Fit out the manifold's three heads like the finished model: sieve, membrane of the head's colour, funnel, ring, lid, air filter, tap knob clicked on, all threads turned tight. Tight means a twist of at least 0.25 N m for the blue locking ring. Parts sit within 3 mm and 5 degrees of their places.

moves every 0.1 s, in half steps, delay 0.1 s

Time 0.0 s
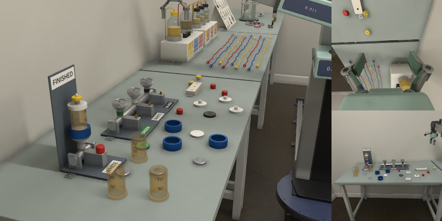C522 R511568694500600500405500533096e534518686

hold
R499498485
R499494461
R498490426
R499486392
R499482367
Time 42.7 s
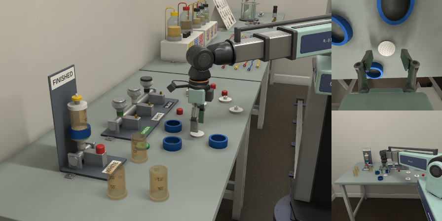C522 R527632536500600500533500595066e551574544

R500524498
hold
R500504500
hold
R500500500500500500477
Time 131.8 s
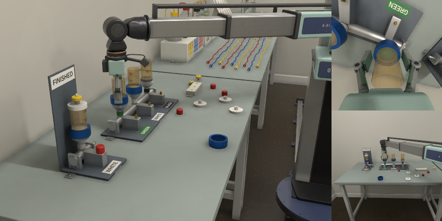C522 R461610549500600500509500400059e485554557

R500500500
hold
R500500500500500500495
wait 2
R500500500500550500500
R500500500500600500500
R500500500500638500500
R500500500500650500500
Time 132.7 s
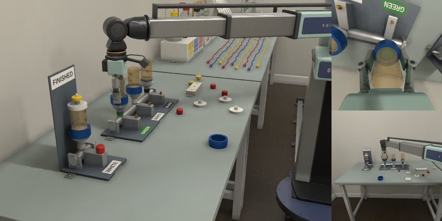C522 R461610549500600500475500403058e485554557

R500500500500652500500
R500500500500654500500
R498500498500654500500
R498500498500654500500
R498500498500654500500
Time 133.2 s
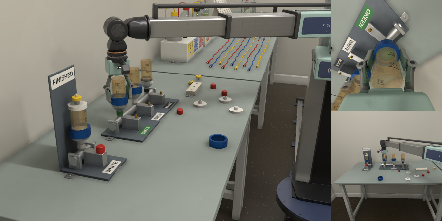C522 R461610549500600500402500479058e485554557

R496500497500654500500
R496500497500654500500
R496500497500654500500
R495500497500654500500
R495500497500654502500
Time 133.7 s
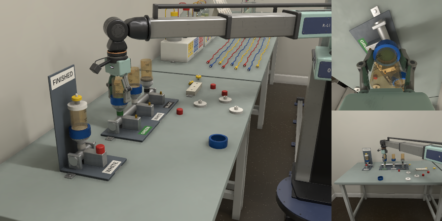C522 R462610549501600500439500579058e485555557

R494500499500654502500
R494500499500654502500
R494500499500654502500
R494500501502654502500
R494500501502654502500
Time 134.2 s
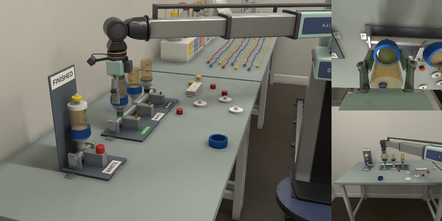C522 R462610549501600500545500589058e485555557

R494500501502654502500
R496500501502654500500
R496500501500654500500
R495500503500654500500
R497500504500654500500
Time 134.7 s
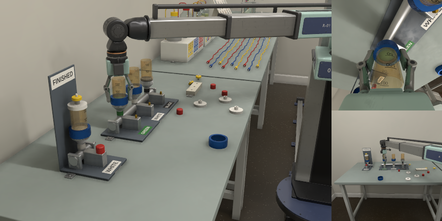C522 R461611549500600500600500498058e485555557

R497500504502654500500
R497500504502646500511
R500500502502604500500
R500500502500558500500
hold
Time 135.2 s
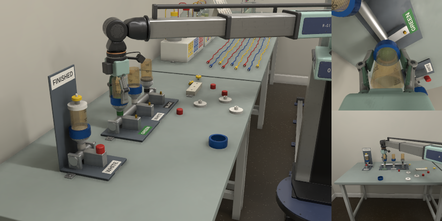C522 R461611549500600500554500416070e485555557

hold
hold
hold
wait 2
R500500500500450500500
R500500500500400500500
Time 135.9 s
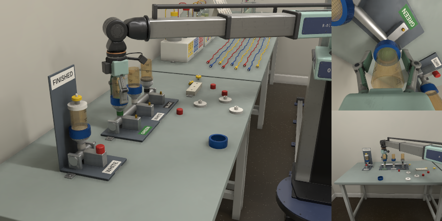C522 R461611549500600500555500416070e485555557

R500500500500362500500
R500500500500350500500
R500500500500348500500
R500500500500346500500
R500500500500346500500
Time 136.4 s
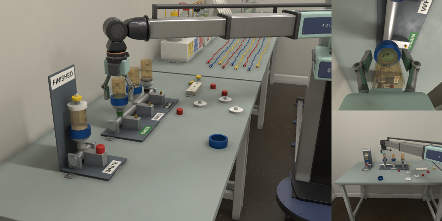C522 R461611549500600500600500506070e485555557

R500500500500346500500
R500500500500346500500
R500500500500346500500
R500500500500346500500
R500500500500346500500
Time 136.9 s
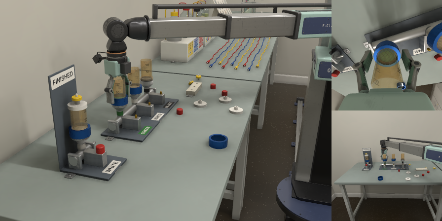C522 R461611549500600500537500593070e485555557

R500500500500346498500
R500500500500346498500
R500500500500348500500
R500500500500348500500
R500500500500346500500
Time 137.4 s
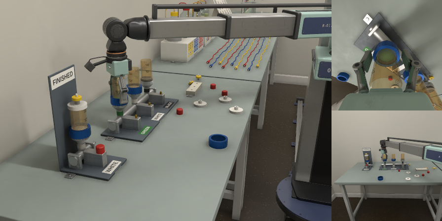C522 R461611549500600500433500574070e485555557

R500500500500346500500
R500500500500346500500
R500500500500346500500
R500500500500346500500
R500500500500346500500
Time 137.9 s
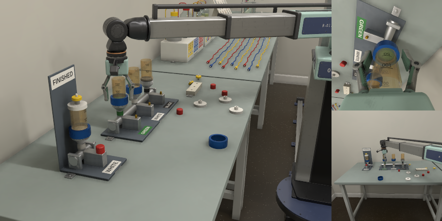C522 R461611549500600500404500471070e485555557

R500500500500346500500
R500500500500346500500
R500500500500346500500
R500500500500356500484
R500500500500396500500
